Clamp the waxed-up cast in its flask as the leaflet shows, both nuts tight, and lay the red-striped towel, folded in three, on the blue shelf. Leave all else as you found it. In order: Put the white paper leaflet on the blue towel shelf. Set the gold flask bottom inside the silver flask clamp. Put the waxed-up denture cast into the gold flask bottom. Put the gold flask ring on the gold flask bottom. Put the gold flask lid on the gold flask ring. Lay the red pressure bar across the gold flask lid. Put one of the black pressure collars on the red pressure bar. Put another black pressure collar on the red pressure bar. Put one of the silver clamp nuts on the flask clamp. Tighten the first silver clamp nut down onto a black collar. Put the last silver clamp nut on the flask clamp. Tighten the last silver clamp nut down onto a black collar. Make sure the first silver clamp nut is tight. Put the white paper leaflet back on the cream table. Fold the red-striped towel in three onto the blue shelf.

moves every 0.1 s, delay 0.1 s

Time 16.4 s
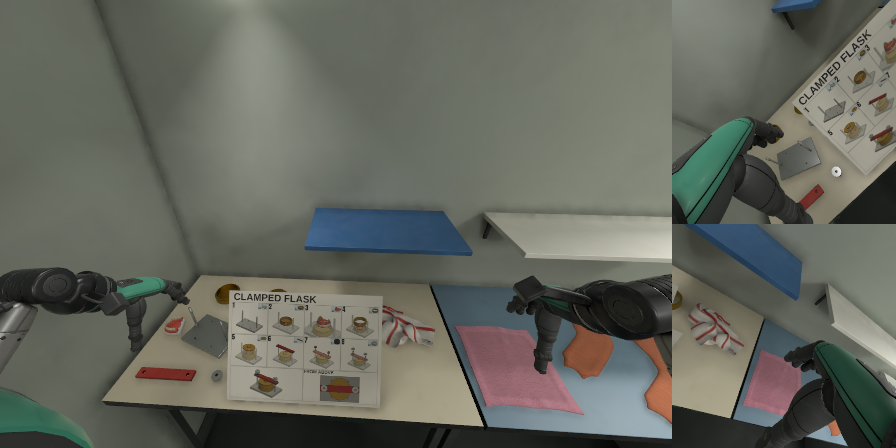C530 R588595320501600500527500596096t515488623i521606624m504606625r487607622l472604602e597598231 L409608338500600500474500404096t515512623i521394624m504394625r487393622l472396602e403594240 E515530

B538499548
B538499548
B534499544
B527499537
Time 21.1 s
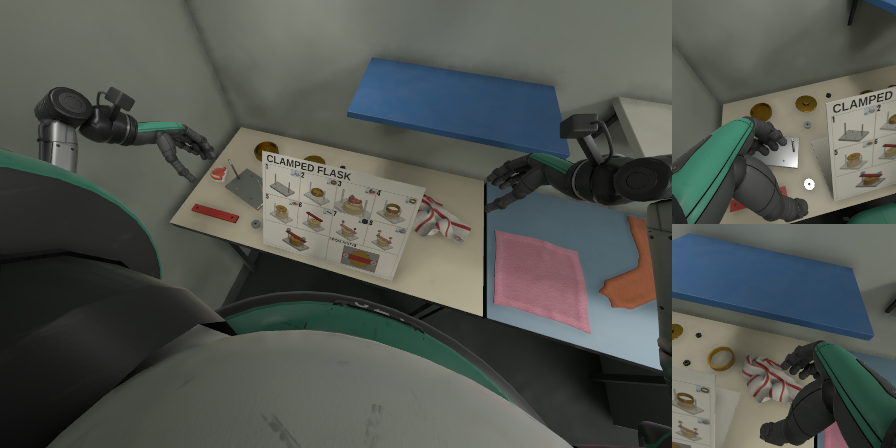C560 R581599326451586510544515589072t515503625i521590626m504591625r488590622l472595606e599588222 L424608354548584475481481404073t515497625i521410626m504409625r488410622l472405607e406586263 E517560

R477539505505516540500i500496500 L525528519477488464500t500499499r500503500
R476540506505516540500t500501500i500498500m500498500r500499500 L525528518478488464500t500497500i500504500
R476539506505515539500t500498500i500500499m500498500 L525529517479489466500t500502500i500500499m500502500
R479532505504513532500i500501500e468507491 L521525514482490472500i500499500m500501500
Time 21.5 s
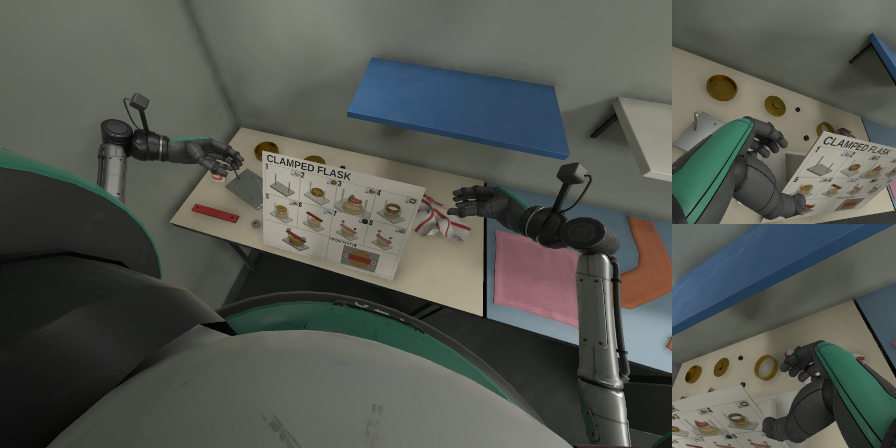C560 R570614330416544531548537579063t515509625i521586626m504588625r488588622l472589609e579598214 L436617362587536466481460410063t515491625i521414626m504413625r488413622l473411609e416589277 E517560

R485523503503509522500i500501500e483503494 L516518510486493479500i500498500
R493512501502505512500e492501497 L509509505493496489500
L504503501
R499500499
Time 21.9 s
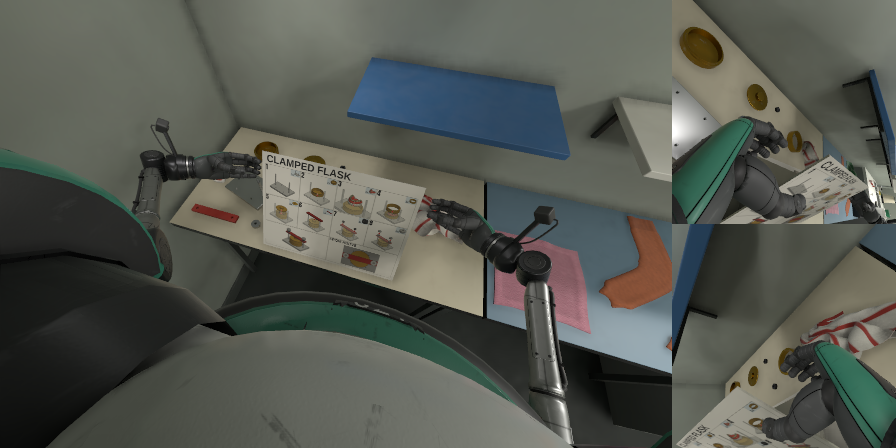C560 R563623332411511545544550575064t515508625i521587625m504586625r488587622l472589609e569600211 L444623367596499471475449418064t515492625i521413625m504413625r488413622l473411609e423588286 E517560

hold
hold
hold
R494500503t500504500i500495500m500495500r500495500l501496500e505499500 L506500498t500496500i500505500m500506500r500506500l500504500
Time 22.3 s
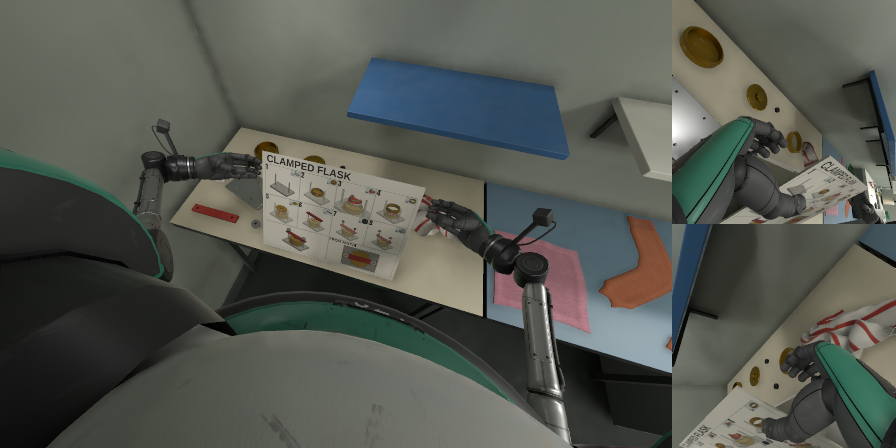C560 R563624332411510545544550575064t515508625i521586625m504586625r488587622l472589609e569600211 L444624367596500472475449417064t515492625i521414625m504413625r488413622l473411609e423589286 E517560

R488501504t500509500i500490500r500490500l501491500e509498499 L513500496t500490500i500510500m500510500r500510500l500509500
R483502505i500495500m500495500r500495500l500491499e503500500 L518501494t500491500i500504500m500502500r500505500l499505500
R481502505t500503500i500495500m500495500r500495500l500498499 L520501493t500501500i500501500m500501500l499499500
R480502506t500502500i500497500m500495500r500497500l500499500 L521500494t500499500i500503500m500503500r500502500l500502500
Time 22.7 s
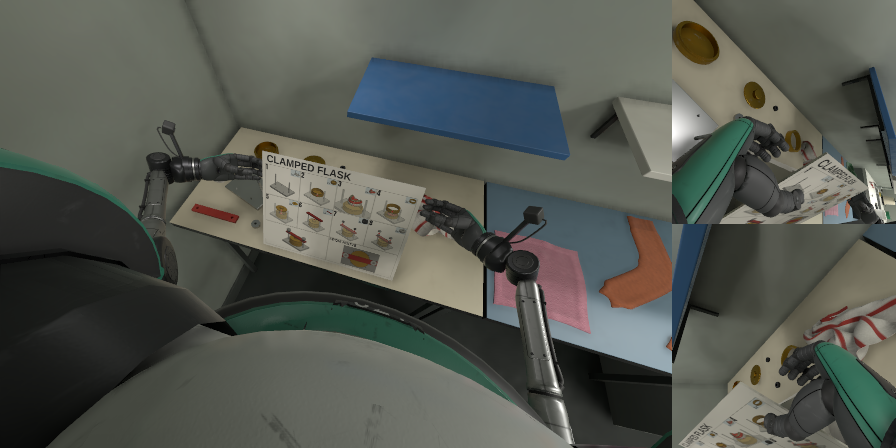C560 R558624333411510545544550575051t515515625i521579625m504582625r488580622l473580609e571600211 L448624365596500472476449417050t515485625i521421625m504421625r488421622l473418609e425591283 E517560

R480502506t500507499i500494500m500498500e499500503 L520500494t500491498i500506499m500504499l500504500
R482502505t500501500i500499500m500498500e505499502 L519501495t502474494i500514498m500507498
R486502504t500506499i500496499m500497499e504499501 L516501495t500499500i500501500m500502500l500501500
R492502502t500498500i500502500m500499500 L510500497m500500501
